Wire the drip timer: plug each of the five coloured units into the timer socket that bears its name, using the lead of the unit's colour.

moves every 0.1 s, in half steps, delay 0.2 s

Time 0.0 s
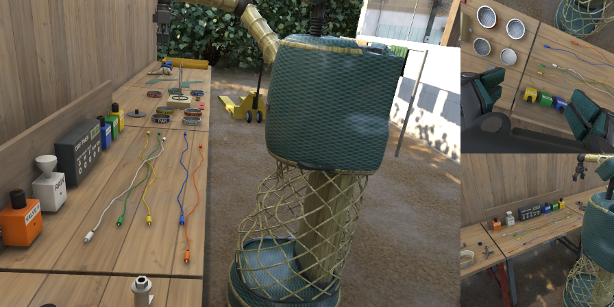C522 R425536665500600501511500401112e516485745

hold
R502500499 B500500502
B500500506
B500500512
B500500518
B500500525
R498498496 B500500531
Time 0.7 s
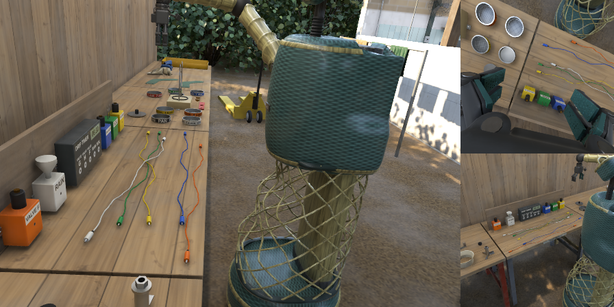C522 R423536661500600500514500401112e513485744

B500500536
R500500496 B500500541
B500500547
B500500552
R500500496 B500500556
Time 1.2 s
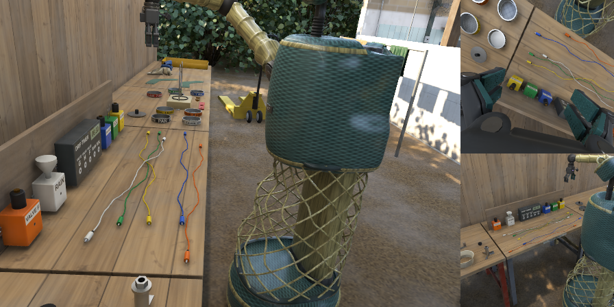C522 R415536634500600500529500404112e490485728

B500500561
R501498497 B500500565
B500500569
B500500572
B500500575
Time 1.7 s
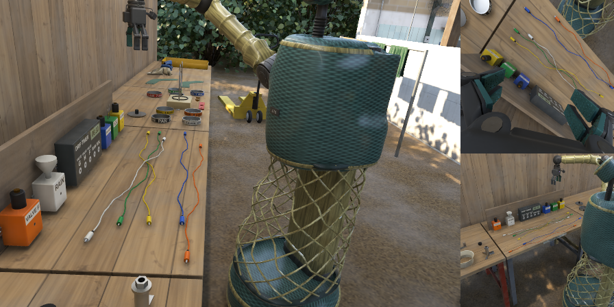C522 R411536589500600501551500414112e461485699

B500500578
R503500496 B500500581
B500500582
B500500582
B500500584
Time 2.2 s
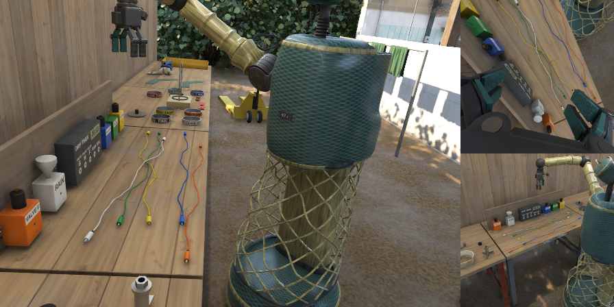C522 R419536540500600501572500431112e440485664

B500500584
R502498499 B500500585
B500500584
B500500583
B500500582
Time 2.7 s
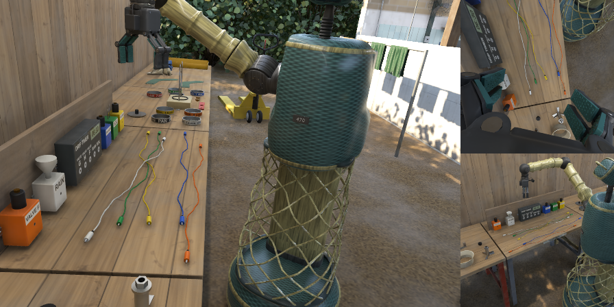C522 R445536487500600501590500457112e426485612

B500500580
B500500577
B500500574
B500500572
B500500568
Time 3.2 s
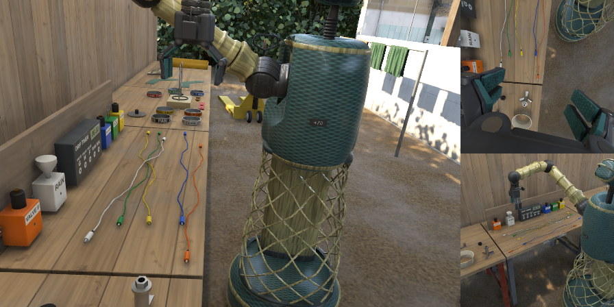C522 R485536447500600501599501486112e429485560

R501500502 B500500564
B500500561
B500500555
R501498502 B500500550
R499498503 B500500545
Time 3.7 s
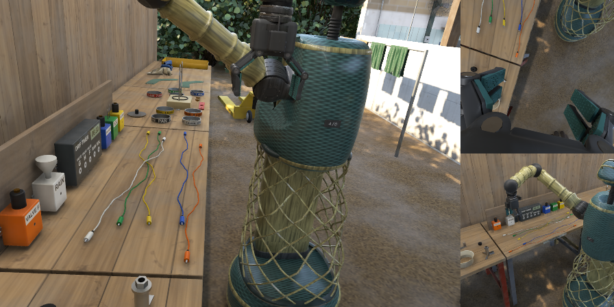C522 R525536424499600501599501511112e444485518

B500500541
B500500535
R500500500 B500500528
B500500523
B500500518
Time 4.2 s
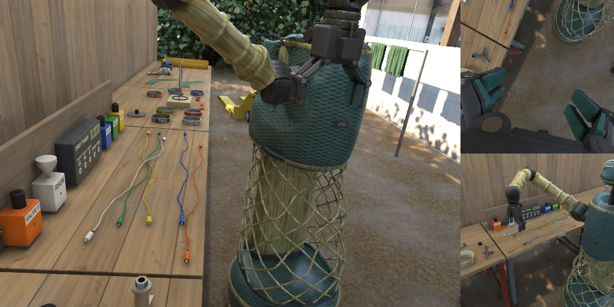C522 R554536415499600500596501528112e460485492

R498498501 B500500511
B500500505
B504500501
R501500502 B512500500
B522500499
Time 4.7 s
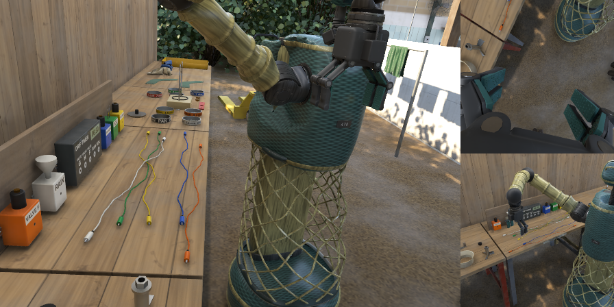C522 R560536414499600500595501531112e464485487

B531500500
B540500500
B547500500
B554500500
B560500500
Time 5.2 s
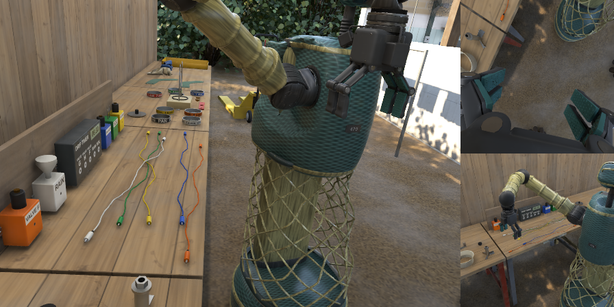C522 R566536396500600500595500531112e470485468

B564500500
B567500500
B567500500
B567500501
B566500501
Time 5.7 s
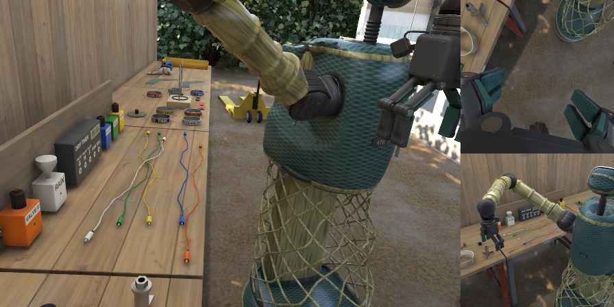C522 R577536362499600500595500531112e481485435

B562500501
B556500500
B551500500
B543500500
B534500501
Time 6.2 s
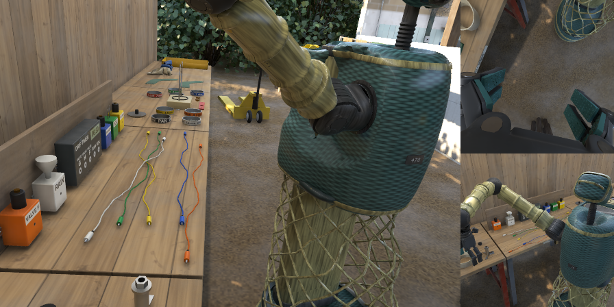C522 R588536331499600500595500531112e491485404

R500498504 B525500500
B515500500
hold
B501500497
B500500490
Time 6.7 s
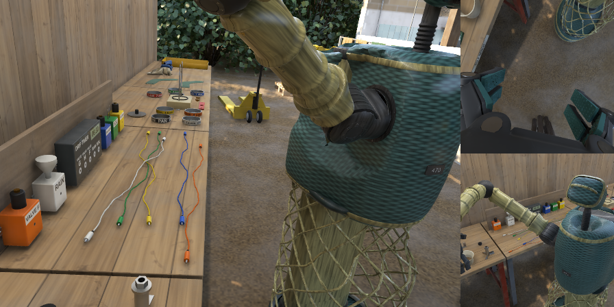C522 R592536320499600501595500532112e495485393

B500500483
B499500477
R498498501 B499500472
B500500466
R501498502 B500500459
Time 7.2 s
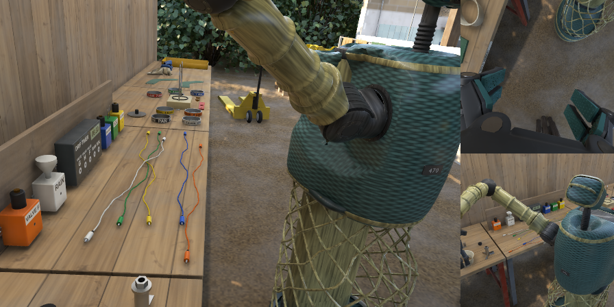C522 R581536322499600500597500526112e490485399

B500500453
R497500504 B500500448
B500500444
B500500439
B500500435
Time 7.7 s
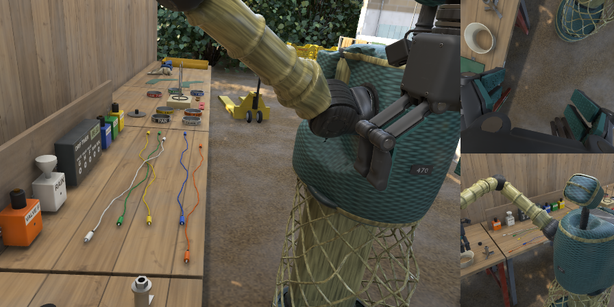C522 R551536333500600500600500509112e475485422

B500500430
B500500428
R501498502 B500500425
B500500422
B500500419
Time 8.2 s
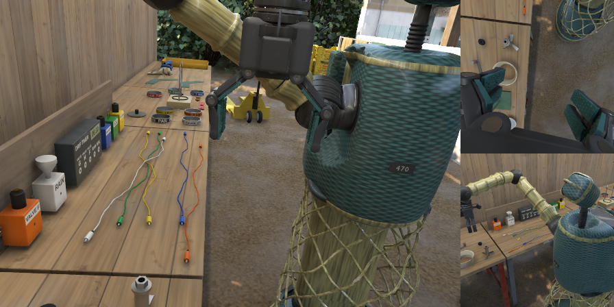C522 R505536362500600501598500480112e458485473

B500500418
B500500417
B500500417
B500500417
B500500417
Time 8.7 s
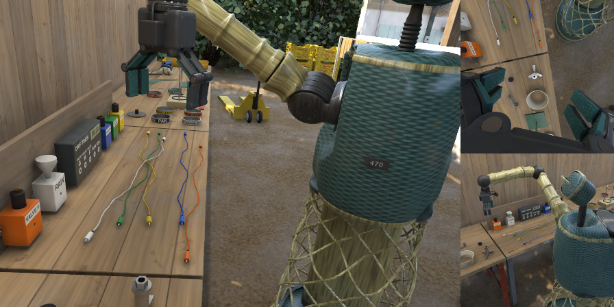C522 R471536401500600501588500453112e457486516

B500500416
B500500418
B500500421
B500500423
B500500425
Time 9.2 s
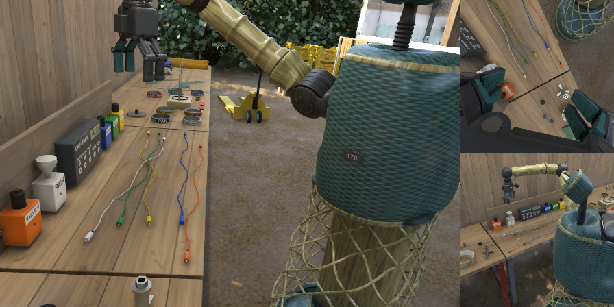C522 R446536460500600500567500426112e474486578

B500500428
B500500432
R501500497 B500500436
B500500441
B500500445
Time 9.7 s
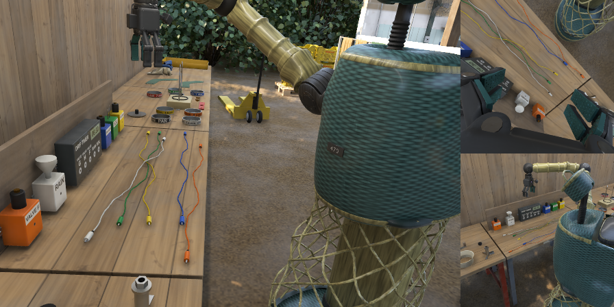C522 R442536510500600500545500411112e500486615

B500500450
R501498497 B500500456
B500500461
B500500467
R501500497 B500500474
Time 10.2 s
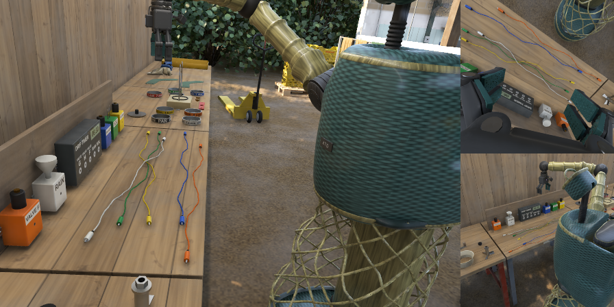C522 R447536543500600500528500404112e523485636

B500500480
R500500496 B500500486
R500500496 B500500492
hold
hold
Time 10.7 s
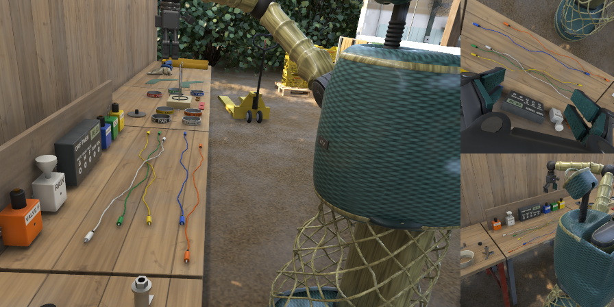C522 R450536555500600500521500402112e533485643

R499498498
hold
hold
hold
R498510510500500500472
R498526522500502500500
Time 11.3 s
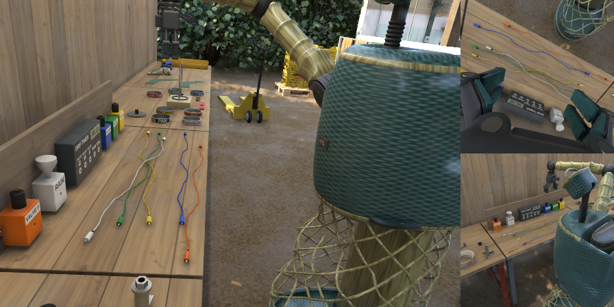C522 R450536555500600501521500402112e533485643

R495544539500508500500
R491558552500516500500
R488570563499528503500e515552542
R489576569499540503500
R490576568501550502500
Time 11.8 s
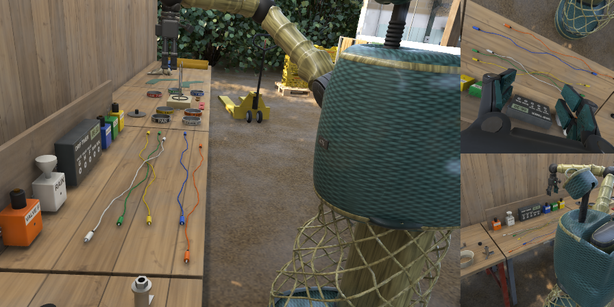C522 R448547565500600500512500401084e536494650

R490572564501556502500
R488570560501558502500e518544531
R489570562501558502500e518546531
R490570564502556504500e516542526
R490570564502556504500e517540525
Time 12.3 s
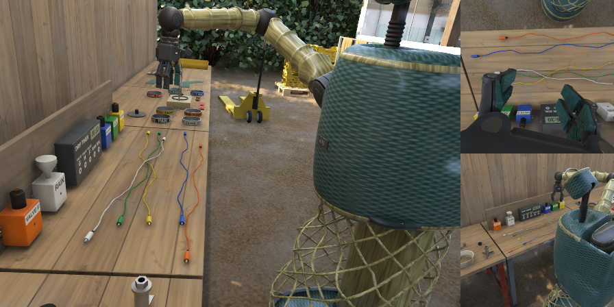C522 R445568583499600501462500408084e541506659

R491568561501558502500e516538521
R489568562503558501500e508536516
R490570564503556501500
R490572564504556503500
R490574564504558503500
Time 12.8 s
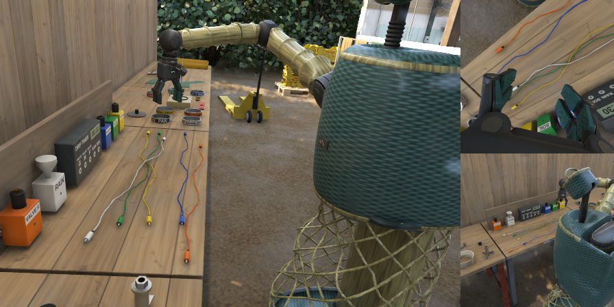C522 R442586600498600503422500437084e544515664

R489574562503556501500
R489580565503550501500e500532509
R489584566503540501500e500536509
R493582556503526501500
R494572541501514502500
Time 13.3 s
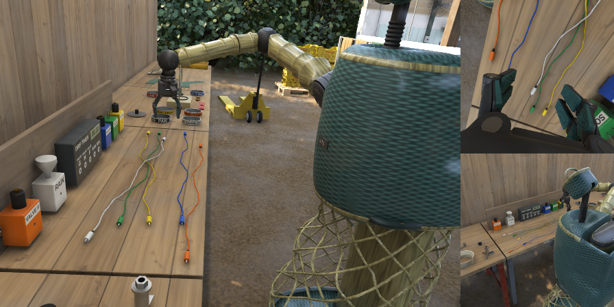C522 R438607618499600506401500485084e545523667

R497552524501506502500
R500534509
R500518500
R501510497
hold
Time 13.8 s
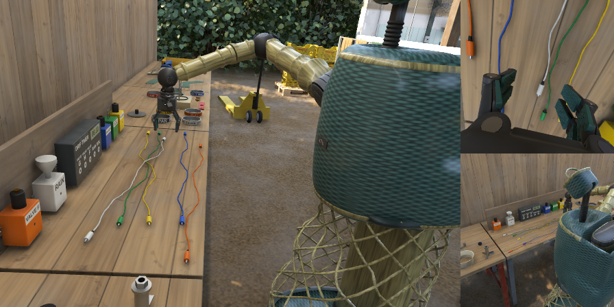C522 R437625629500600507400500499084e543527667

R502498495
hold
hold
hold
hold
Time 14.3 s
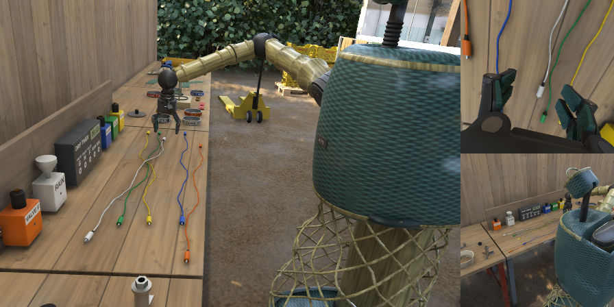C522 R437626629499600507400499499084e543527667

hold
hold
hold
hold
hold
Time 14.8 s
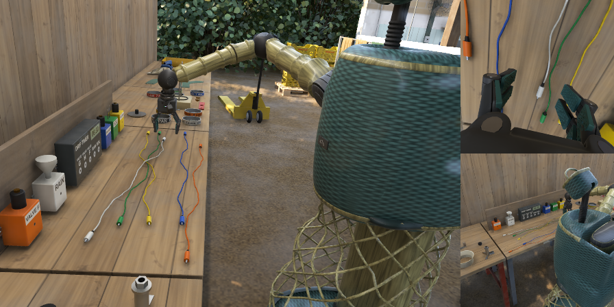C522 R437626629499600507400499499084e543528667

R502498499
hold
hold
hold
hold
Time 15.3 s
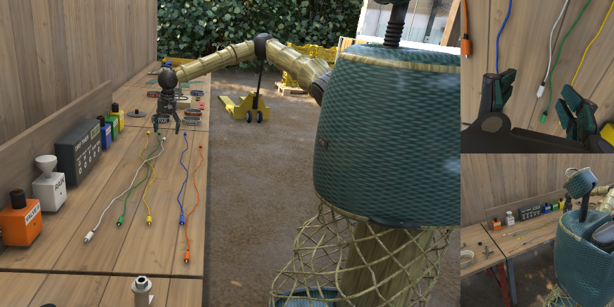C522 R437626630499600507400499499084e543528667

hold
hold
hold
hold
hold
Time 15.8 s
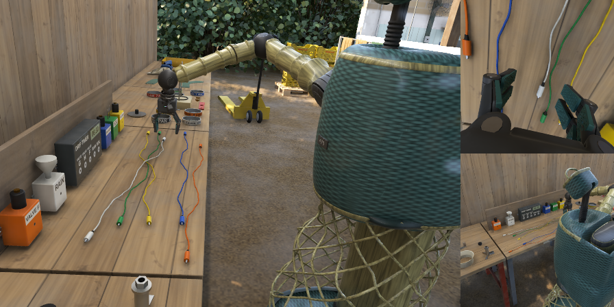C522 R437626629499600507400499499084e543528667

hold
hold
hold
hold
hold
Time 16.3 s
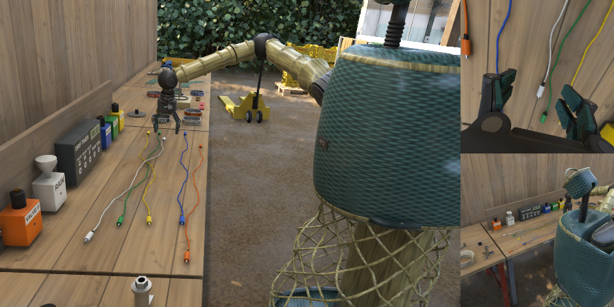C522 R437626629499600507400499499084e543528667

hold
R501498497
R501498497
hold
hold
hold
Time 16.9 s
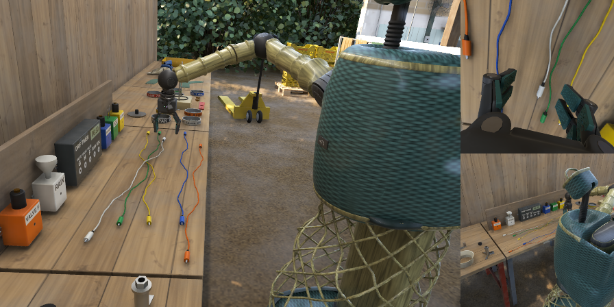C522 R437626629499600507400499499084e543528667

R495510498497500499463
R488522499495500498460
R486534498493500499460e484512495
R486538498489500501460e484514495
R491534500494500501478e486506494
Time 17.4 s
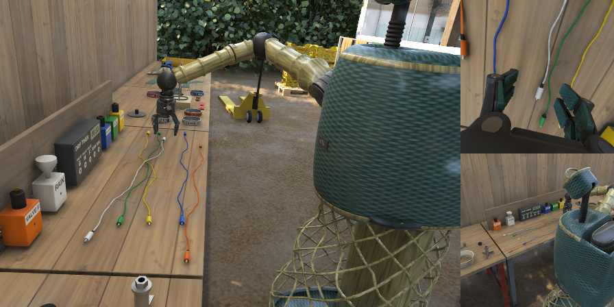C522 R436629629500600505400500499069e541527666

R496522500498500501500
R498512496
R501506497
hold
hold
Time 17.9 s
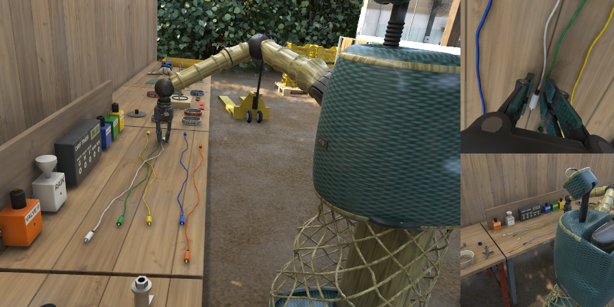C522 R433637629500600500400500499022e537529665

hold
R501498497500500500495
hold
R502500499
hold
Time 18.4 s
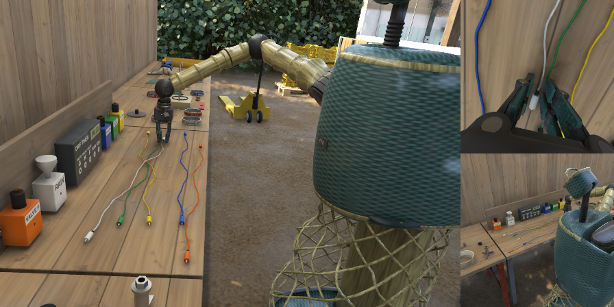C522 R433637629500600500400500499020e537529665

hold
R506500499
R512500501
R513500500
R512498498
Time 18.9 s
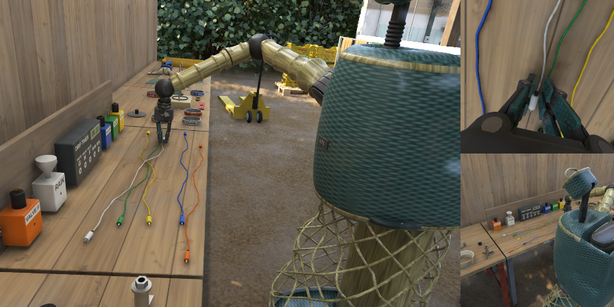C522 R434637629500600500400500499017e538529665

R507498496504500500500
R503500496509500500500
hold
R501502497
R503504496
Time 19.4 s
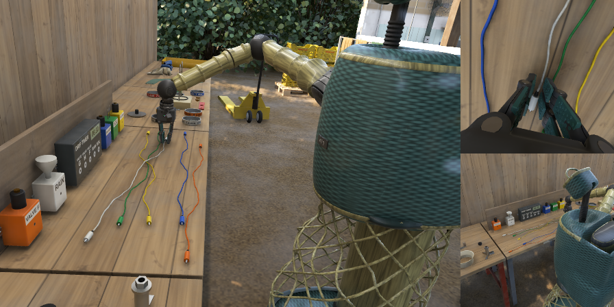C522 R436638629500600503400500499017e539529665

hold
R500502500
R500500500500500500483
hold
hold
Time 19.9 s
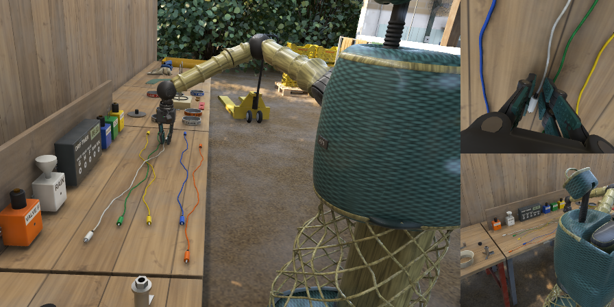C522 R436639629500600504400500499017e538529665

R501500502
hold
hold
R501486497
R500468496
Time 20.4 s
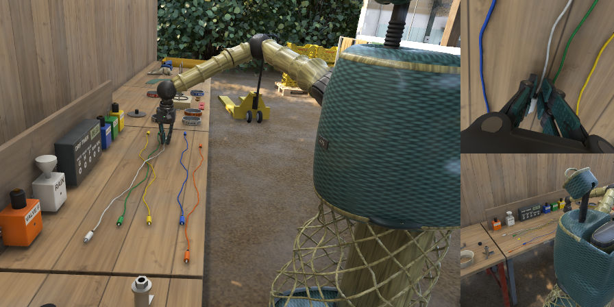C522 R436639629500600504400500499013e538529665

R497448486500496500500e508492503
R491436471500490500500e504484498
R488436450502478499500e486472487
R484446434502466499500e473466478
R481460424500456500500e466466473
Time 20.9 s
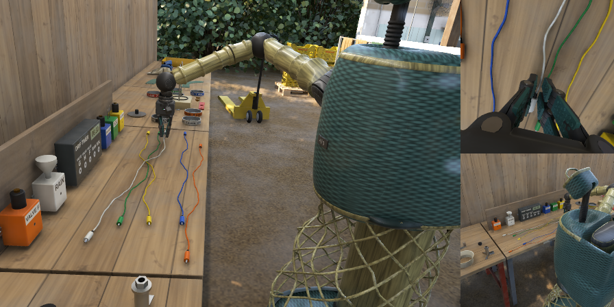C522 R434626623500600504401500490013e539525665

R480472423501450502500e462470470
R480482423501446502500e459476469
R482490422500444500500e459482469
R481496424500446500500e458486468
R478498428498446501500
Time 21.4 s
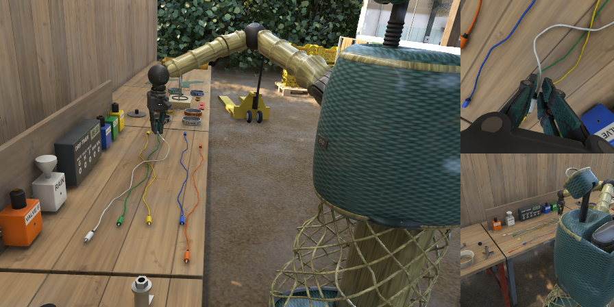C522 R429619604498600504414500450013e530518658

R477500431498446501500
R480502427498446501500
R480498423498446501500e458494463
R479498421500444500500e458498463
R474502424501446502500e455498458
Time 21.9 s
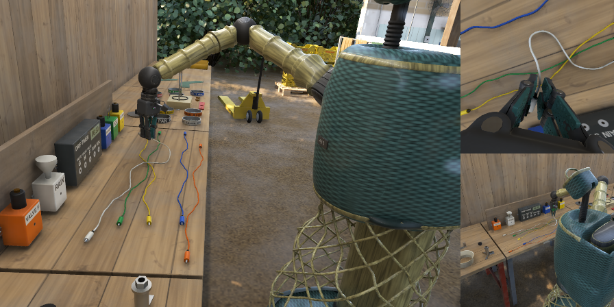C522 R423619581497600502455500411013e515513645

R469506424499448503500e453498452
R464510422498454501500e448504448
R459514422500462500500e444506439
R455522435501476502500e447510442
R454526452499488503500
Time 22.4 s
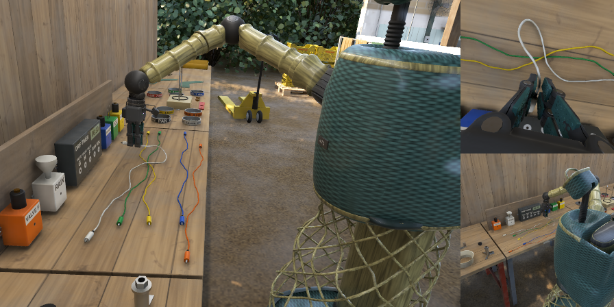C522 R415621562496600500497500400013e504513634

R464524474
R476518488
R485510497
R491506500
hold
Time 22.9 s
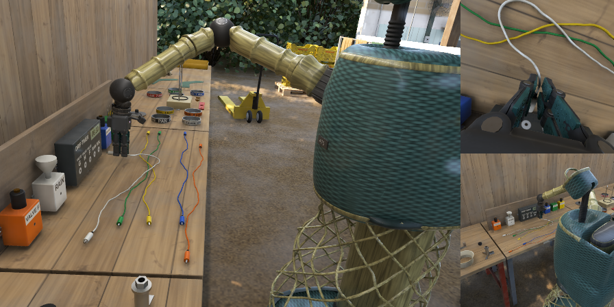C522 R406627552496600500505500400013e493516621

R500500500
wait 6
R501498497
hold
hold
R500498500
hold
R490500498
R480500497
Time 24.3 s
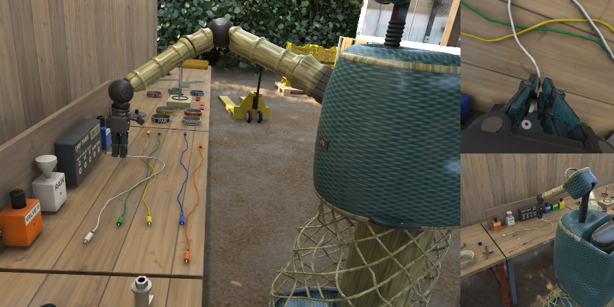C522 R405628552495600500505500400013e493516620

R477502494502498499500
R478502493
R479502495e490512489
R483500498
R484500499
